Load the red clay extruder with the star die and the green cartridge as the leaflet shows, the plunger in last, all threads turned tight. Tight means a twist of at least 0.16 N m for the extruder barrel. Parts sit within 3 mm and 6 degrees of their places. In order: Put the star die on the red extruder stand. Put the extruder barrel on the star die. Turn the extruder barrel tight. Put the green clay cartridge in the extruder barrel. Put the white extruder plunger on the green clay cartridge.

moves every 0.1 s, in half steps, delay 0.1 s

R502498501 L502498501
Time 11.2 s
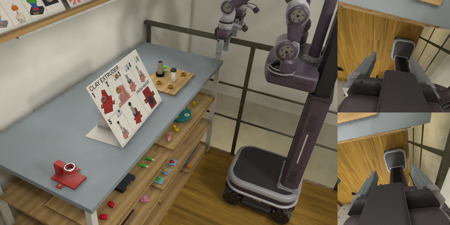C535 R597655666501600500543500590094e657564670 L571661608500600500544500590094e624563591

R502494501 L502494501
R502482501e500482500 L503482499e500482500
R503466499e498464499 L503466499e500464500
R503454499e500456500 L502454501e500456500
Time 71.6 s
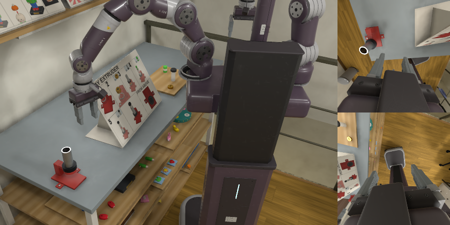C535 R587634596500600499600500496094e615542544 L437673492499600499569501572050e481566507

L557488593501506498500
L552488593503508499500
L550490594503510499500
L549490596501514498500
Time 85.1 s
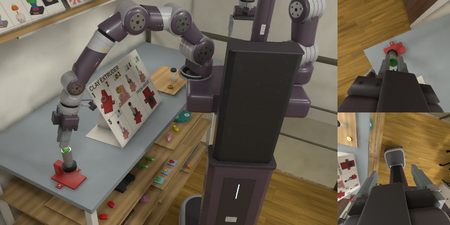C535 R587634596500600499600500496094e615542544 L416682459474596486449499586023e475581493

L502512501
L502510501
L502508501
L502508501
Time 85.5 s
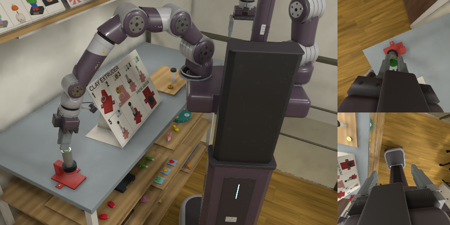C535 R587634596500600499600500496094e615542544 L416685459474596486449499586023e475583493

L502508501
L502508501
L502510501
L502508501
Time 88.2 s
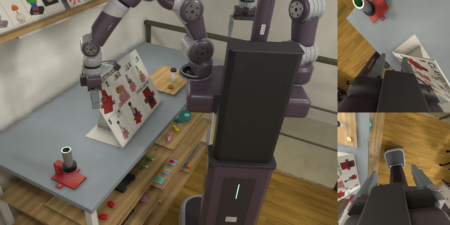C535 R587634596500600499600500496094e615542544 L440666505499600499477500597046e488559517

L551496597501530498500
L553500598501530498500
L553504598503532499500
L550506594503534499503
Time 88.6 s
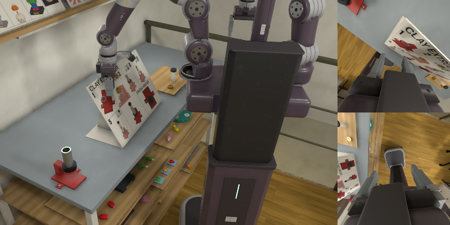C535 R587634596500600499600500496094e615542544 L451666527499600499500501600049e495555527

L549506592503536499500
L550506590503538497500
L548506587503538497500
L547506584503536499500
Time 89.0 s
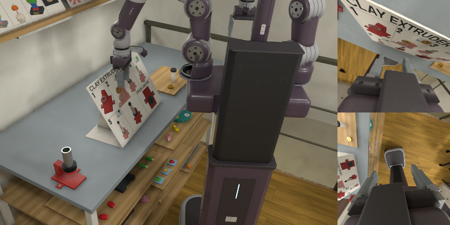C535 R587634596500600499600500496094e615542544 L461668546500600499528501596052e499554536

L545506584503536499500
L544504583503538499504
L546506582503538499500
L546506582503536499500
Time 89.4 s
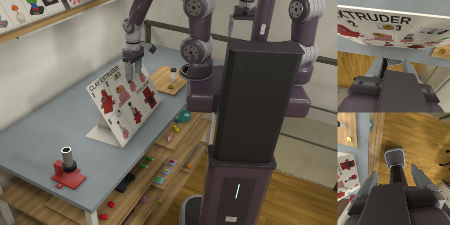C535 R587634596500600499600500496094e615542544 L470670565499600499553501585056e503554545

L547506586503536499500
L548506589503538499500
L550508590501538498500
L550510590501536498504
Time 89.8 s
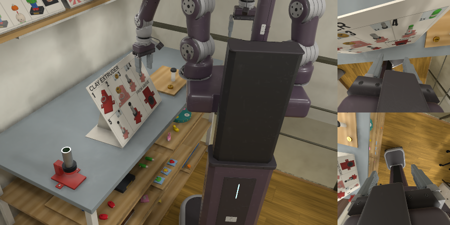C535 R587634597500600499600500496094e615542544 L480671584499600499575501566056e506556556

L550514594503534499500
L550518594504532500500
L551522592505530498500
L549526592505528498503
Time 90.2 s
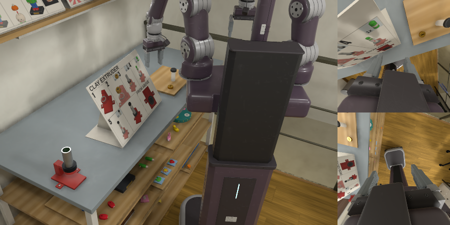C535 R587634597500600499600500496094e615542544 L490675605499600500589501546060e510562569

L549530592506524500500
L547532591506522500500
L547536591506520500500
L546540588506518500503
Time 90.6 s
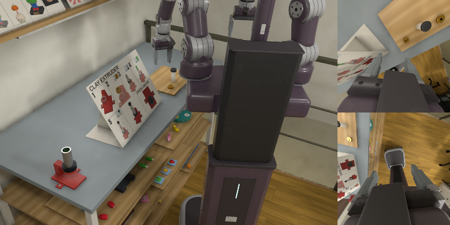C535 R587634597500600499600500496094e615542544 L500683625499600502595500531063e514572582

L546542588508518501500
L545542590508516501500
L545542586506514500500
L540538575506512500500
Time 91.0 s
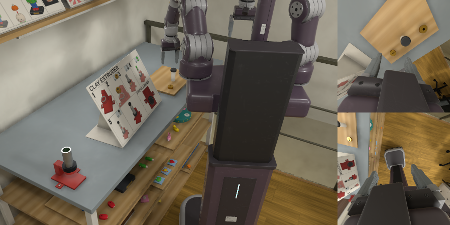C535 R587634597500600499600500496094e615542544 L509693645498600506598501519066e519586594

L528530553506510500500
L516520530504506500503
L508510512
L503502503
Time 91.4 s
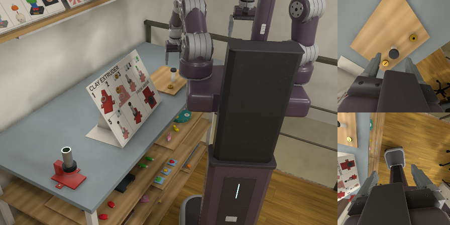C535 R587634597500600499600500496094e615542544 L513698653499600507599500514069e521594598

hold
hold
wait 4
L502498496
L500498494
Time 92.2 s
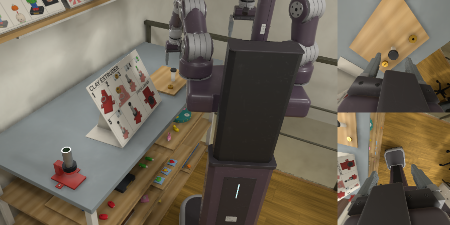C535 R587634597500600499600500496094e615542544 L513698654499600508599500514069e521594598

hold
hold
L501506498502500501497
L501516498502500501493
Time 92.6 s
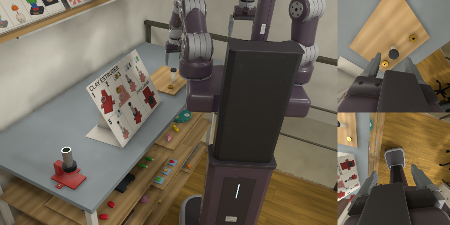C535 R587634597500600499600500496094e615542544 L513698653499600508599500514069e521594598

L501528498
L501536498500500500497
L502536496
L501532498
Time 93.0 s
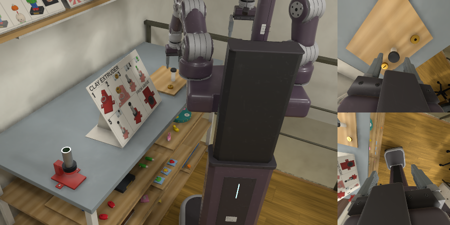C535 R587634597500600499600500496094e615542544 L513705653499600508599500514059e521600600

L501522498
L502512496
L501504498
hold
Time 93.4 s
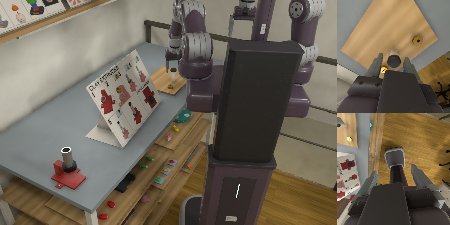C535 R587634597500600499600500496094e615542544 L513710653499600509599500514059e520603601

hold
L503498499502500501470
hold
hold
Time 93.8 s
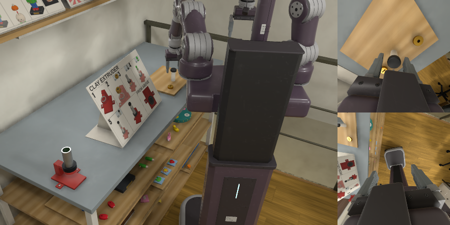C535 R587634597500600499600500496094e615542544 L513710653498600509599500514035e521603601

hold
L500494496
L499478493500500500494
L495460487
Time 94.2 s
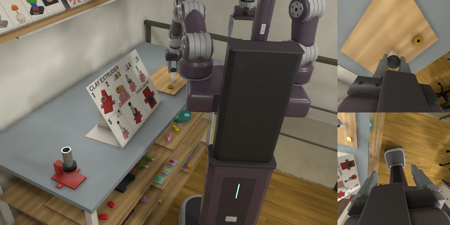C535 R587634597500600499600500496094e615542544 L512708653498600510599500514034e520601600

L483446463498496499500
L472436441496490498500
L466434430494488500500
L462434424494488500500
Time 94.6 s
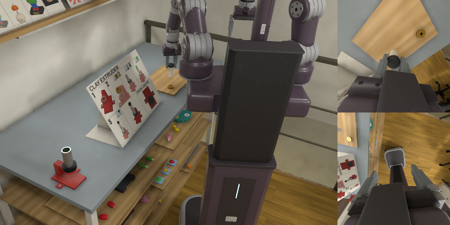C535 R587634597500600499600500496094e615542544 L507695642498600508598500520034e517585593

L460438423494486500500
L460438423494486500500
L461438421494484500500
L462442419493482497500
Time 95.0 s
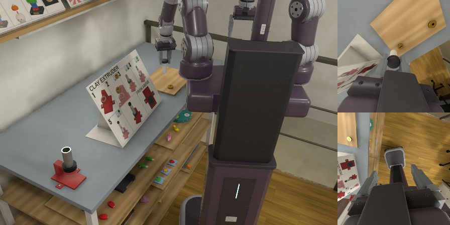C535 R587634597500600499600500496094e615542544 L498682625498600505595500531034e513571580

L461448417494480498500
L458452413494480500500
L458456409494476500500
L459462410496474498500
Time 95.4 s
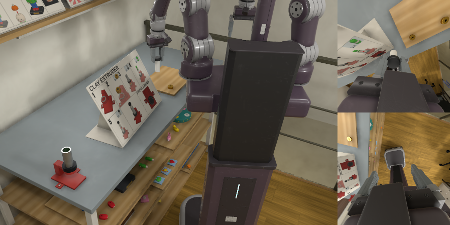C535 R587634597500600499600500496094e615542544 L489672606500600502589499546034e510560567

L458468407496472498500
L456474406496470500500
L456480406497468501500
L457486404497466501500
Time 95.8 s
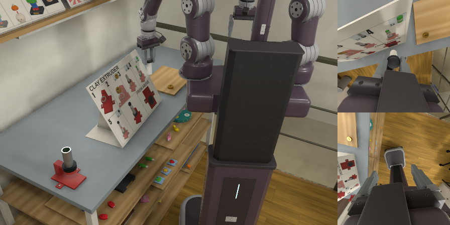C535 R587634597500600499600500496094e615542544 L479666586501600502576499565034e508554553

L460490408497464501500
L461494410497464501500
L462496413497464501500
L463496416497464501500
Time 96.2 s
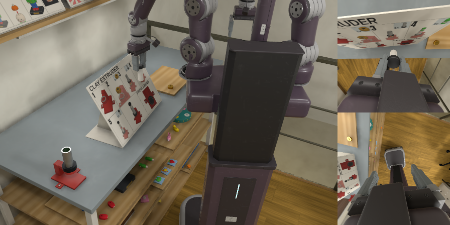C535 R587634596500600499600500496094e615542544 L471665566501600501556498583034e506552543

L463494416497464501500
L463496416497462501500
L463496416497462501500
L463496416497464501500
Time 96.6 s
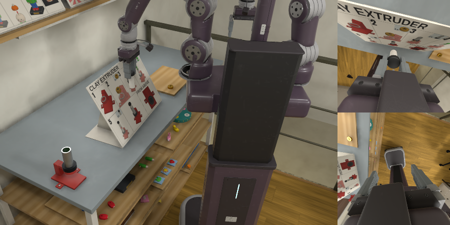C535 R587634596500600499600500496094e615542544 L463664548500600501531499595034e503552535

L463496416497464501500
L460496412497464501500
L459496410497466501500
L456498406497464501500
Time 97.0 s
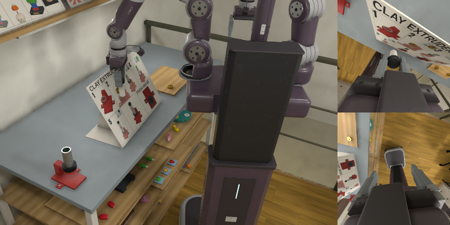C535 R587634596500600499600500496094e615542544 L454664529500600501504499600034e498553528

L455500406498466499500
L453502405497468501500
L453502405497472503500
L453504405498474506500
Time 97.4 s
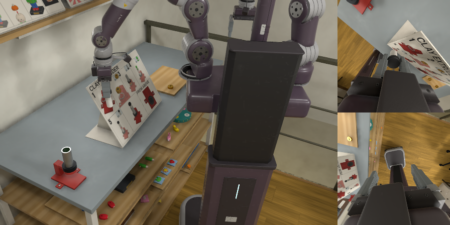C535 R587634596500600499600500496094e615542544 L444664509500600501480499598034e490557518

L450506406498476506500
L449506408496478505500
L449508408496480505500
L449510408496482505500
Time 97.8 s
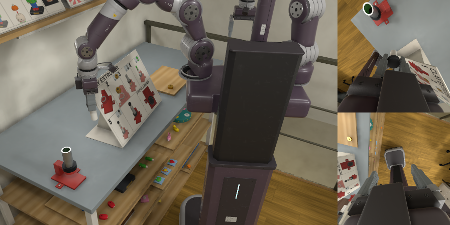C535 R587634596500600499600500496094e615542544 L433666488497600500464499593034e483564508

L447510409496484505500
L447510409497486507500
L447510409497486507500
L451510415496488505500
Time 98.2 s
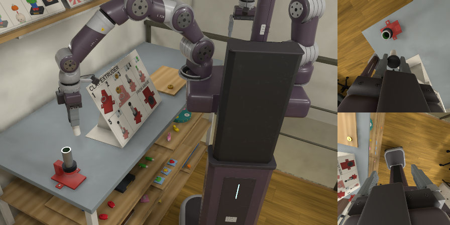C535 R587634596500600499600500496094e615542544 L421669468494600498453499588034e476575497

L464510435496492505500
L479510461
L492504484497498503500
L498500495
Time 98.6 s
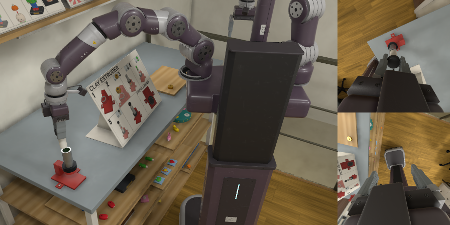C535 R587634596500600499600500496094e615542544 L415671458492600496450499586034e473582492

hold
hold
hold
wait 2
L504498506
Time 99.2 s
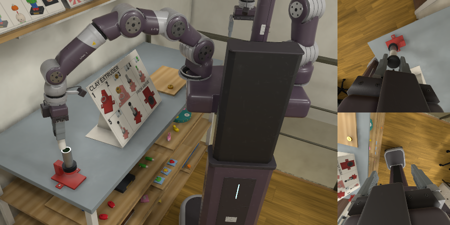C535 R587634596500600499600500496094e615542544 L415671458492600496450500586034e472583492

hold
hold
hold
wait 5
L508500506
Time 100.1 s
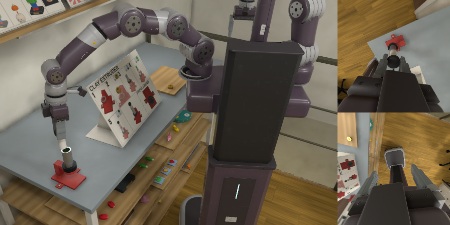C535 R587634596500600499600500496094e615542544 L415671458492600496450500586034e472582492

L514504508497500501500
L512508507
L507510505
L504512502
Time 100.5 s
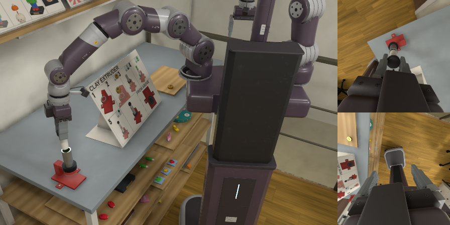C535 R587634596500600499600500496094e615542544 L417673459492600495450500586034e473581493

L502514501
L502520501
L504524502
L504526502
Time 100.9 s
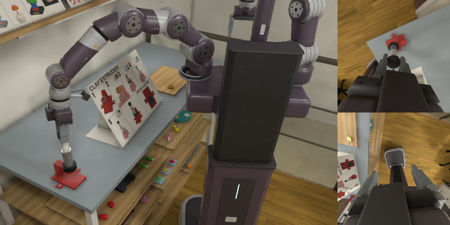C535 R587634596500600499600500496094e615542544 L417678459492600495450500586034e472584492

L502526501
L501522503
L501512503
L504504502
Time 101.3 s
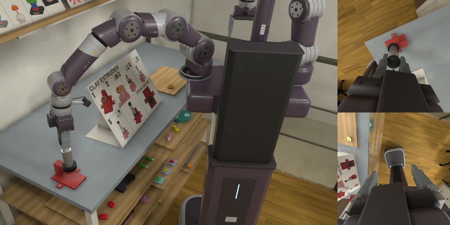C535 R587634596500600499600500496094e615542544 L417683460492600495450500586034e471587491

hold
hold
hold
L502496501500500500518
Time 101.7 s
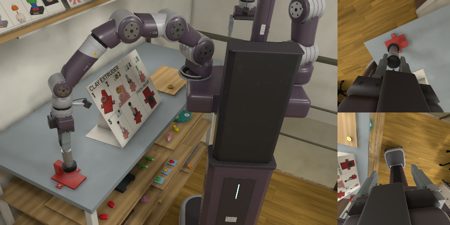C535 R587634596500600499600500496094e615542544 L417684459492600495450500586034e471587491

hold
hold
hold
L501490503500500500507
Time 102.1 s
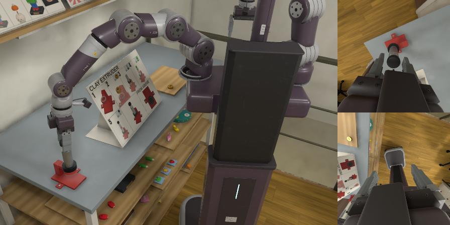C535 R587634596500600499600500496094e615542544 L417684459492600495450500586052e471587491

L503476503
L508456506500500500515
L518438509
L521438511500500500506
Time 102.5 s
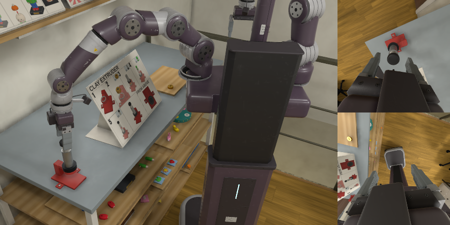C535 R587634596500600499600500496094e615542544 L418677460492600495450500586074e474580493

L520458510
L514474508
hold
L501496503
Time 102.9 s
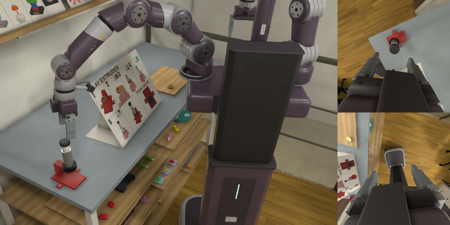C535 R587634596500600499600500496094e615542544 L421669462492600495450500586080e477575495

hold
hold
hold
hold
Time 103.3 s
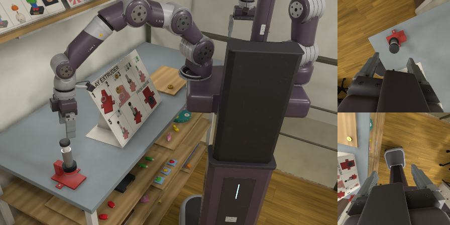C535 R587634596500600499600500496094e615542544 L421669462492600495450500586080e477575495

hold
hold
hold
hold
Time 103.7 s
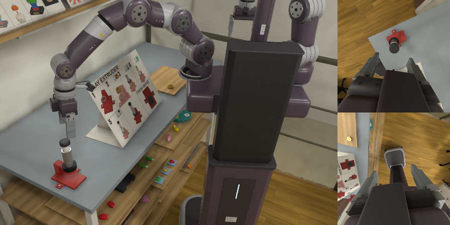C535 R587634596500600499600500496094e615542544 L421669462492600495450500586080e477575495

hold
hold
hold
hold
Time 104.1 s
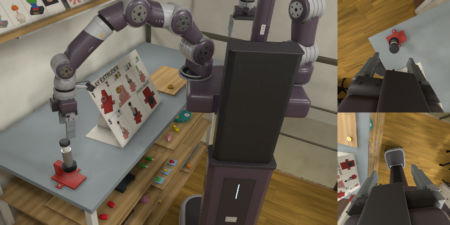C535 R587634596500600499600500496094e615542544 L421669462492600495450500586080e477575495

done
